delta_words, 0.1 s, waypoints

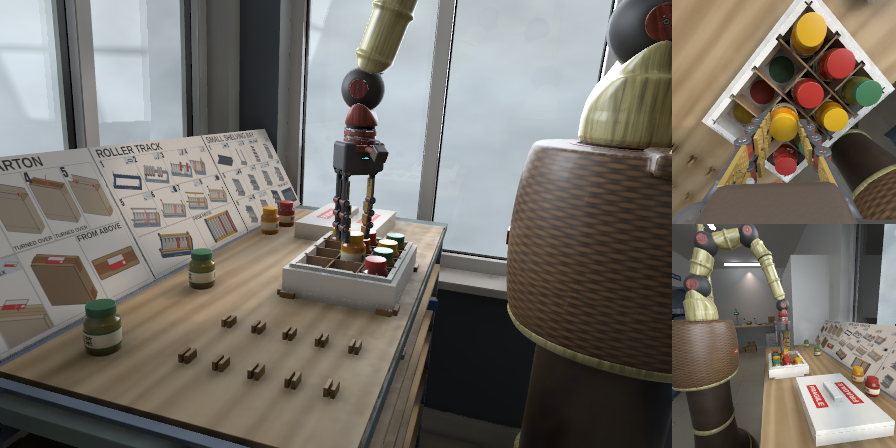R 52 262 956, 1 100 0, 89 -1 46, 39. Base. Camera 395, 1 26 97, 100 -6 0

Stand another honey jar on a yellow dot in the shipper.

R right 1 down 27 ccw 1 close 8 B500500500
